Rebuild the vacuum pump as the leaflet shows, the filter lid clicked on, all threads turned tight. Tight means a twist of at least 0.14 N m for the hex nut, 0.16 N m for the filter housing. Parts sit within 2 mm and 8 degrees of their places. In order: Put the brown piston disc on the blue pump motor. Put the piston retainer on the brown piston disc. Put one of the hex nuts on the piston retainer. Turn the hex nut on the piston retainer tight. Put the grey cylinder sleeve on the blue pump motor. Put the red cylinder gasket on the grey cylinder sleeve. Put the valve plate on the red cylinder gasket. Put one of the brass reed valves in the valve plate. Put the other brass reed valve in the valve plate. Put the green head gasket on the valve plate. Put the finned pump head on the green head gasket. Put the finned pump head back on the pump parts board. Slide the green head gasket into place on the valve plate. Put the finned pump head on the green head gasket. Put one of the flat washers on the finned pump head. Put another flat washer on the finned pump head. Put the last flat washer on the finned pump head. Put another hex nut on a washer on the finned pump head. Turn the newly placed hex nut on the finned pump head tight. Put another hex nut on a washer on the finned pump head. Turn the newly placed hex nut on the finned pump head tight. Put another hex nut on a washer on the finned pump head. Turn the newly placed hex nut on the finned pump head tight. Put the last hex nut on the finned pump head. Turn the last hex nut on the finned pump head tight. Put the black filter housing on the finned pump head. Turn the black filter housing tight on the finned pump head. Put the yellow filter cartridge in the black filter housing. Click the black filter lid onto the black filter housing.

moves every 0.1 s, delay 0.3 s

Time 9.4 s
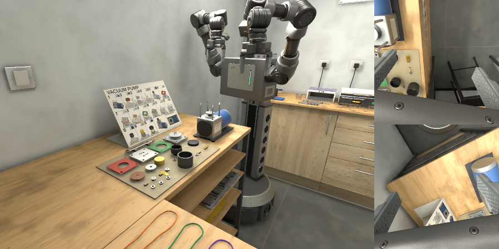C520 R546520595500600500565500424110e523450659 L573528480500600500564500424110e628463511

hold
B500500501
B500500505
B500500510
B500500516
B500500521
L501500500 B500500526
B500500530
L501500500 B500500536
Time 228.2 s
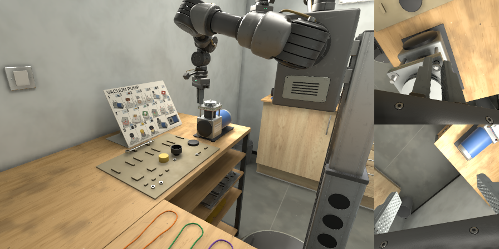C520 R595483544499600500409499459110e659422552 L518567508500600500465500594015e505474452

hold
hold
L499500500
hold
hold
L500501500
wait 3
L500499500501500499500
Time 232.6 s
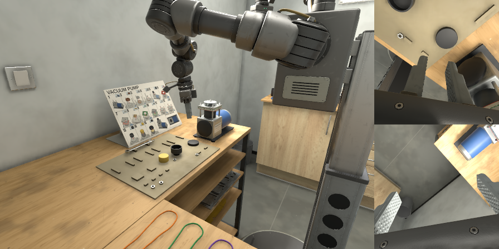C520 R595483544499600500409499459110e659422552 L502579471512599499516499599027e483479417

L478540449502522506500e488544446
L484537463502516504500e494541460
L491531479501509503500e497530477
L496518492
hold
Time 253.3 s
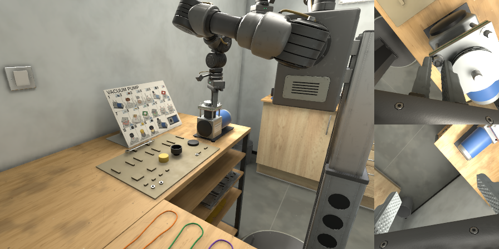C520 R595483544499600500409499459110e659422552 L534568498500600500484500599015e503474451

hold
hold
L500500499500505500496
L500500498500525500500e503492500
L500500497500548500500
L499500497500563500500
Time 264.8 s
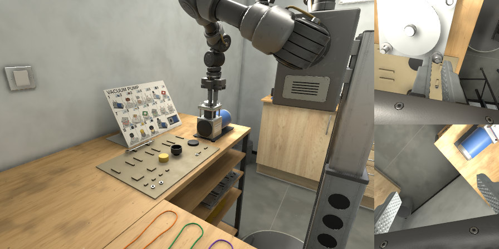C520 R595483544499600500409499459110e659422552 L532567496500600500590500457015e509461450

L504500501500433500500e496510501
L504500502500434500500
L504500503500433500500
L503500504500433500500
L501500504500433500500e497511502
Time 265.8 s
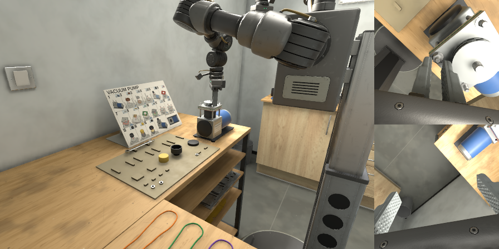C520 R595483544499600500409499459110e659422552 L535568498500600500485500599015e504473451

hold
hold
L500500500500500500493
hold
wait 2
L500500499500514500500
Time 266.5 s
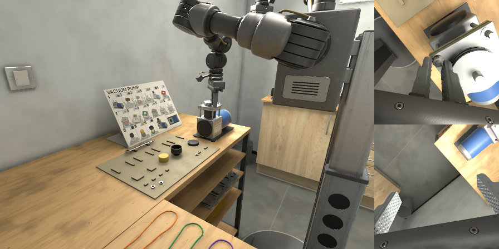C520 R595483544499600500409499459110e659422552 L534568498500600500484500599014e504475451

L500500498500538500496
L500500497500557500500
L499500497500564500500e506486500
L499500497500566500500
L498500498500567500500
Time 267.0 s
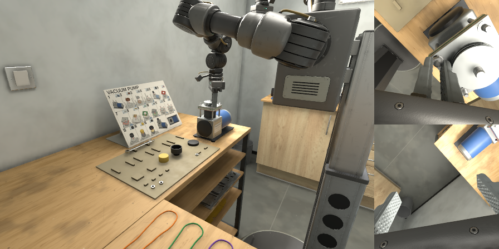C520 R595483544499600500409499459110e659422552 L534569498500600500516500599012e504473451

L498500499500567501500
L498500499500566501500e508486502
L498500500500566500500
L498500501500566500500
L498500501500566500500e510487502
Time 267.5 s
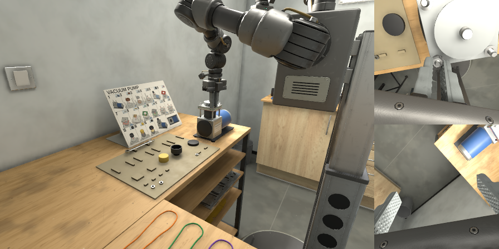C520 R595483544500600500409499459110e659422552 L533569496500600500596500529012e507466451

L498500502500567500500
L499500502500567500500
L499500503500567500500
L500500502500553500500
L501500501500529500500
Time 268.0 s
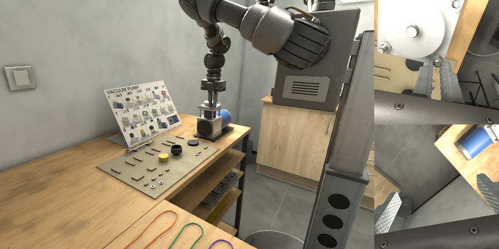C520 R595483544500600500409499459110e659422552 L532569497500600500568500427012e511460452

L501500500500510500510
L501500500500501500503
L501498499500486500500
L500495499500462500500
L499493498500443500500
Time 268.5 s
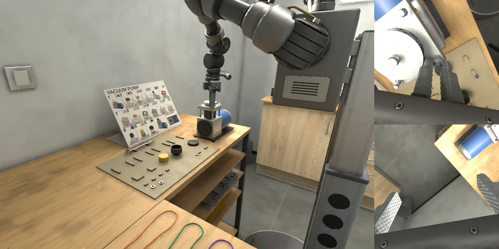C520 R595483544500600500409500459110e659422552 L532569498500600500515500401018e514458453

L500495496500434500500
L502498496501434500500
L504500497500433500500
L504500499500433500500
L504501500500433500500e494511500
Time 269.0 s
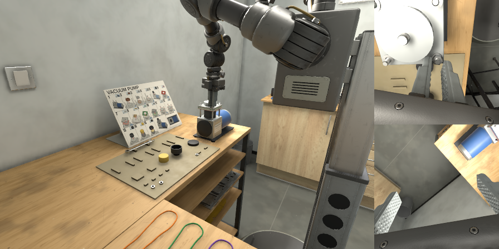C520 R595483544499600500409499459110e659422552 L532567496500600500578500438015e509462450

L504501501500433500500e496510501
L504500501500433500500
L504500502500433500500
L503500503500434500500
L502500504500434500500
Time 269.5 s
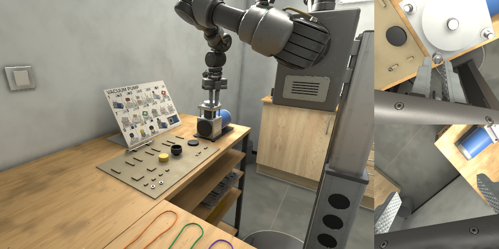C520 R595483544499600500409499459110e659422552 L534567496500600500590500544015e505468450

L501500504500434500500e498511503
L500502503500447500500e499510503
L499505502500470500500
L498506500
hold
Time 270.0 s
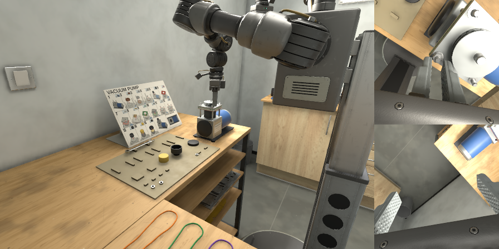C520 R595483544500600500409499459110e659422552 L535567498500600500501500600015e504474451

hold
hold
hold
L501500500500500500493
hold
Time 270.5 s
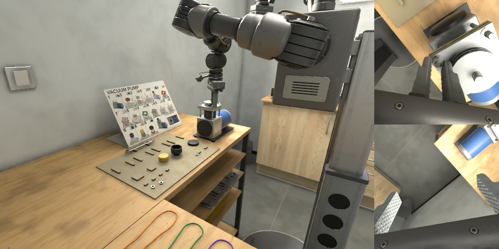C520 R595483544499600500409499459110e659422552 L534569498500600500485500599015e503476451

L500500500
hold
L500500499500514500500
L500500498500537500496
L499500497500557500500e504487499
L499500497500565500500
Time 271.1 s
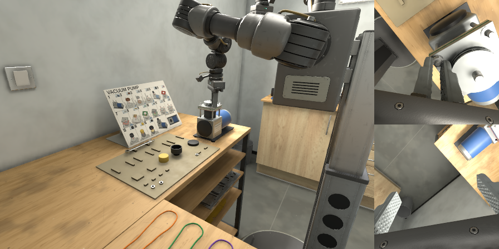C520 R595483544499600500409499459110e659422552 L535569498500600500490500599012e503476451

L498500498500566500500
L498500498500567500500
L497500499500566500500e506486500
L497500500500566500500
L497500500501566500500
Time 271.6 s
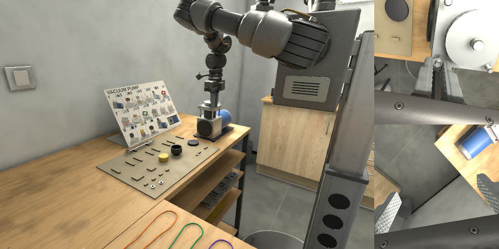C520 R595483544499600500409499459110e659422552 L534569496500600500581500559012e505470451

L498500501501566500500e508486501
L498500502500567500500
L498500502500567500500
L499500503500567500500
L500500503500566500500
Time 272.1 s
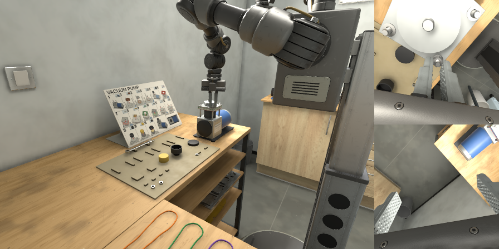C520 R595483544500600500409500459110e659422552 L532569496500600500589500454012e509463451

L501500503500553500500
L501500501500529500500
L502500500500510500510
L502500500500502500503
L502498499500487500500e500499499
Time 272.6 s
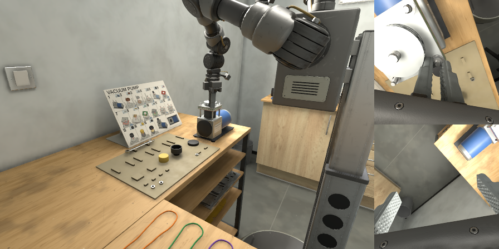C520 R595483544500600500409500459110e659422552 L531569497500600500517500401012e513459453

L500495499501462500500
L499494497500442500500
L500496496500435499500e489507493
L502498496500434500500
L504499497500433500500
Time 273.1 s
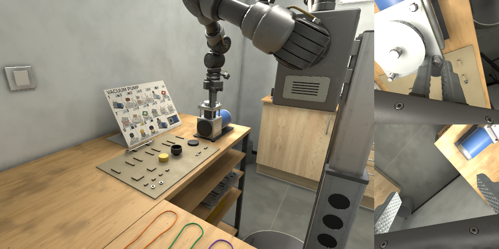C520 R595483544499600500409499459110e659422552 L532567497500600500554500416015e511460451

L505500499500434500500
L505501500500434500500
L504500501500434500500e495511501
L503500502500433500500e497509502
L503500502500434500500
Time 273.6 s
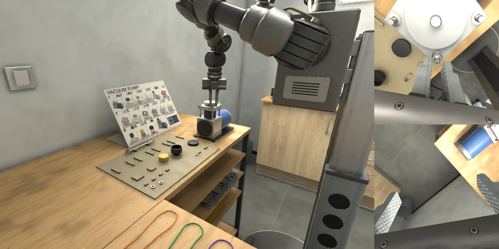C520 R595483544499600500409499459110e659422552 L534567496500600500599500512015e506466450

L503500503500434500500
L503500504500434500500
L501500504500433500500
L500502503500446500500
L498505501500471500500
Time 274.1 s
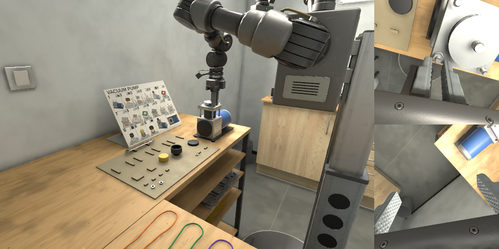C520 R595483544499600500409499459110e659422552 L535567497500600500533500595015e504472451

L498506500500491500500
hold
hold
hold
L500500500500500500485
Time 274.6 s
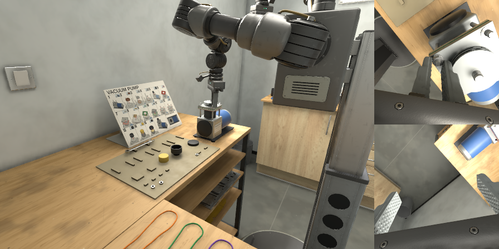C520 R595483544499600500409499459110e659422552 L535569498500600500484500599015e503476451

hold
hold
hold
L500500500500504500500
L500500499500520500500e503492500
L500500498500539500500
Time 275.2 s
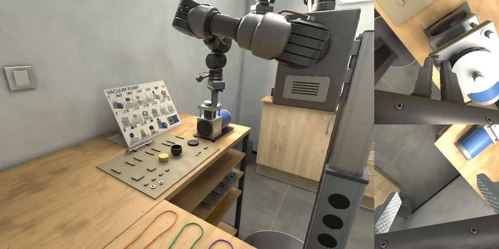C520 R595483544499600500409499459110e659422552 L535569498500600500484500599012e503476451

L500500498500550500500
L499500498500553500500
L499500498500553500500
L499500498500550501500
L499500499500534501500
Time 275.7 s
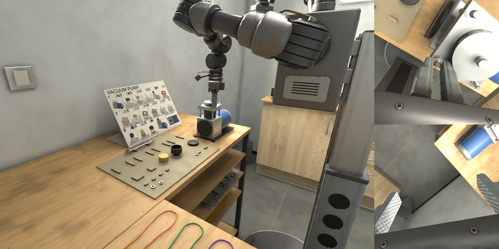C520 R595483544499600500409499459110e659422552 L534569497501600500544500590012e504472451

L500500500500515500500
hold
hold
L500500500500500500510
L500500500500500500503
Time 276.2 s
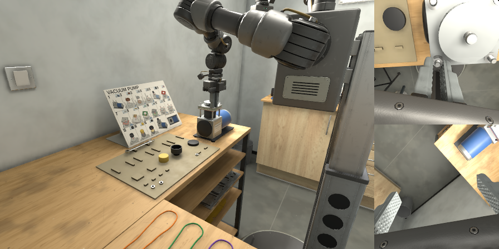C520 R595483544499600500409499459110e659422552 L534569497500600500580500560012e505470451

hold
hold
L500500500
hold
hold
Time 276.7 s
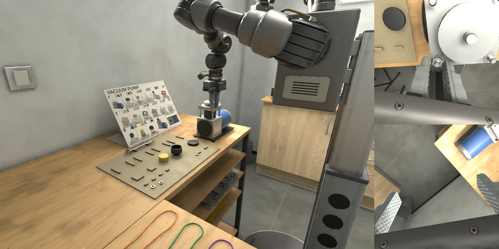C520 R595483544499600500409499459110e659422552 L534569497500600500580500560015e505470451

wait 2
L500491500e503489498
L499482498500498500500e502483494
L494475489500488500500
L489477477500476500512
L484495468500463500500
L481516463500455500500
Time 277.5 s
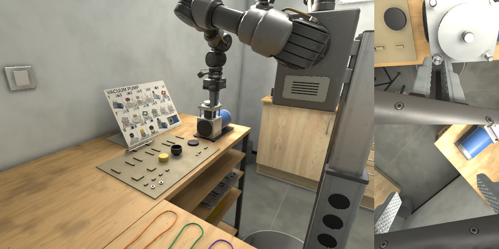C520 R595483544499600500409499459110e659422552 L533563495500600500576500564015e505465448

L479535460500452500500
L479542459500452500500e472534473
L480545460500451500500e474535472
L480544460500450500500e476536470
L481543461500450500500e477537467
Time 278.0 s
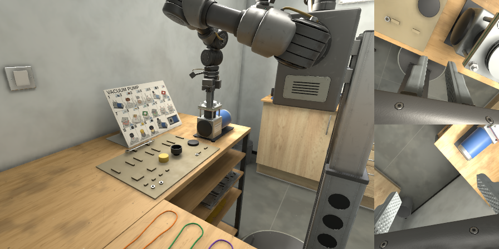C520 R595483544499600500409499459110e659422552 L525569480500600500524500597027e492473434

L480543461500450500500e481536467
L481544462500450500500
L482542466500455500500
L488538475500468500500
L493530486500482500500
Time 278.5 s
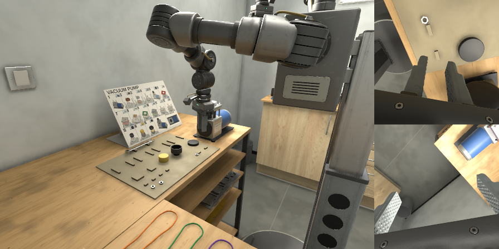C520 R595483544499600500409499459110e659422552 L515593459500600500436500577027e482491419

L498518494
L500507498500498500500
hold
hold
hold
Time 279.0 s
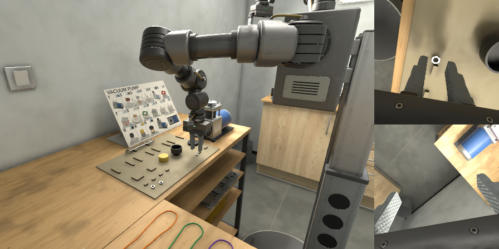C520 R595483544499600500409499459110e659422552 L511605452500600500415500553027e480503411

L500505500500499500500
L500510500500498500500
L500514500
L500514500
L500511500
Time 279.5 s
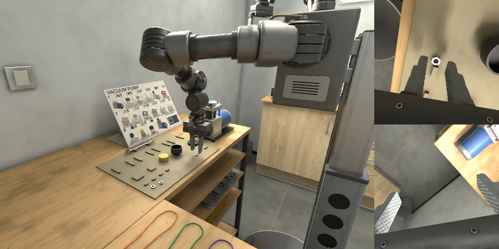C520 R595483544499600500409499459110e659422552 L511606452500600500415500553027e480504411

L500505500500500500482
hold
hold
hold
hold
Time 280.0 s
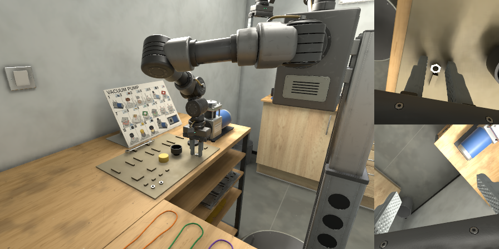C520 R595483544499600500409499459110e659422552 L511611452500600500415500552023e480508412

hold
L500495499500500500496
L500488501500501500500
L503474511500504500500e501476511
L505461523500507500500
L509453535500511500500
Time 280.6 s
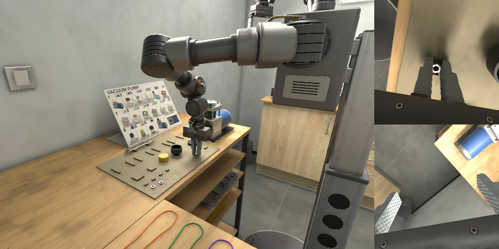C520 R595483544500600500409499459110e659422552 L511609452500600500415500552012e480506411

L511450544500514500500
L512450549500516500500
L512450549500516500500
L512450549500516500500e524459535
L512450549500516500500
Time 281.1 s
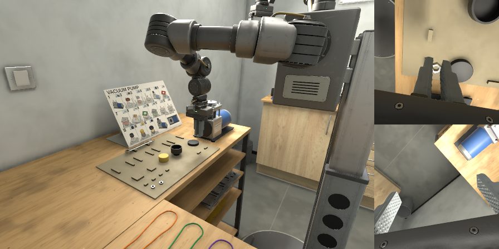C520 R595483544500600500409500459110e659422552 L516585471500600500428500569012e484489425

L512450550500515500500
L512453551500515500500
L513461556500516500500
L514471560500517500500
L515487562500517500500
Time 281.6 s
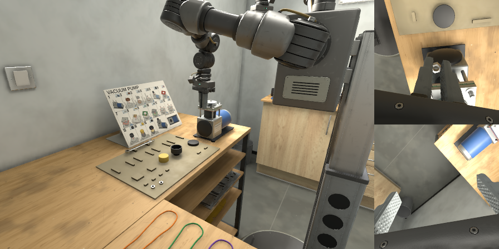C520 R595483544499600500409499459110e659422552 L522561496500600500449500586012e498470441

L514503559501515501500
L510518543501510501500
L505525523501505500500e517516520
L500519507e505510508
Le500504502
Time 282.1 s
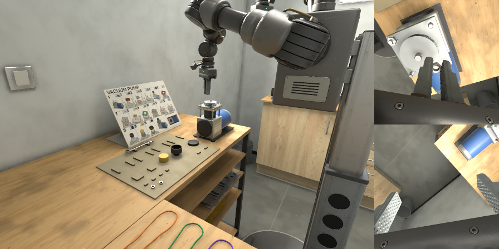C520 R595483544499600500409499459110e659422552 L528558521500600499470501595012e518470462

hold
hold
hold
L500501501
L499502500
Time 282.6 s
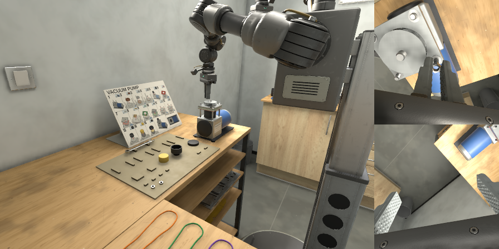C520 R595483544500600500409500459110e659422552 L528563522501600500471500596012e519473464

L499503499
L500504499
L500505500
L500505500
L500505500
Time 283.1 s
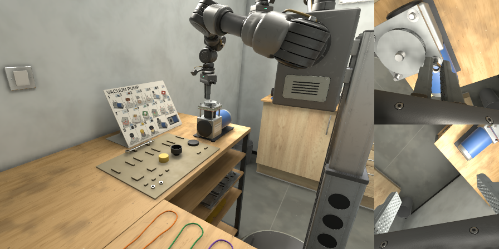C520 R595483544500600500409499459110e659422552 L528564523501600500471500596012e519473464

L500505500
L500505499
L500505499
L500504500
L500500500
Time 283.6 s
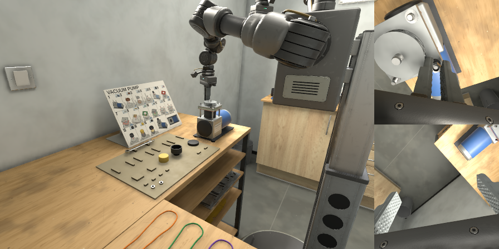C520 R595483544499600500409499459110e659422552 L528567523501600500471500596012e519475465

hold
hold
hold
hold
hold
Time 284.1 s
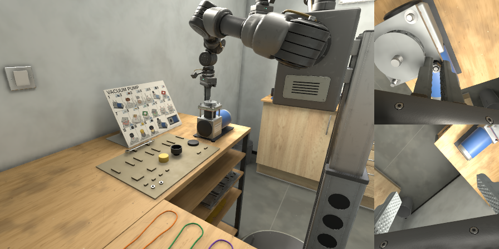C520 R595483544499600500409499459110e659422552 L528567523501600500471500596012e519475465

L500500501500523501500
L500500502500546501500
L500500502500560501500
L501500502500560500500e507492502
L501500502500560500500e503497501
L502500502500560500500e501500500
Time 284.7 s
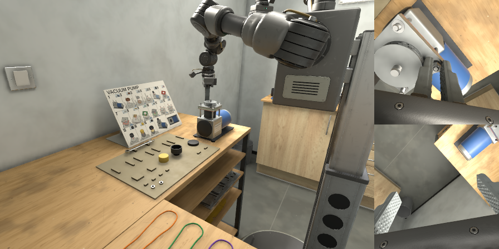C520 R595483544499600500409499459110e659422552 L528567523500600500529500596012e521472466

L502500501500560500500e501501501
L502500501500561500500e501500500
L502500500500561500500e500500500
L502500500500561500500e500500500
L502500499500561500500e501498500
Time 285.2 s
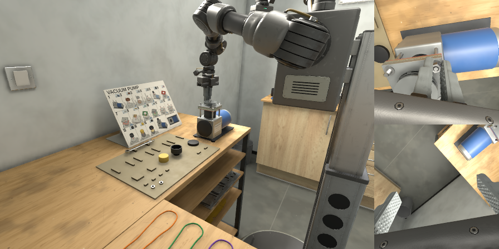C520 R595483544500600500409499459110e659422552 L529567524500600500594500535012e522472466

L502500499500560500500e501498500
L502500499500560500500e500500500
L502500498500560500500e499501500
L502500498500561500500e499499499
L501500498500557500500e499499499
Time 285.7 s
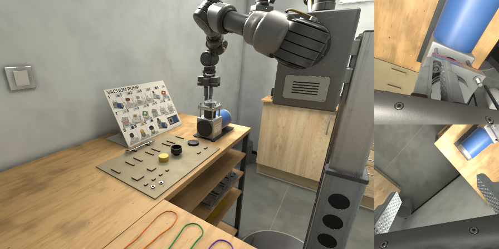C520 R595483544499600500409499459110e659422552 L530568524500600500579500439012e523471466

L501500498500538500500
L500500499500517500500
hold
hold
hold
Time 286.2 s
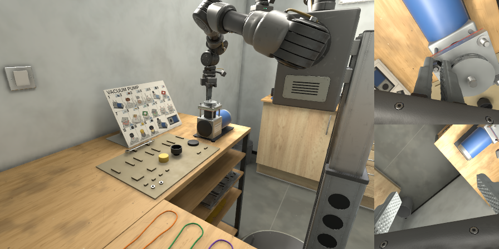C520 R595483544499600500409499459110e659422552 L530568523500600500516500401012e522471466

L500500500500500500510
L500500500500500500503
L501498501500487500500
L502495502500463500500
L501494502500443500500
L499496503500435500500
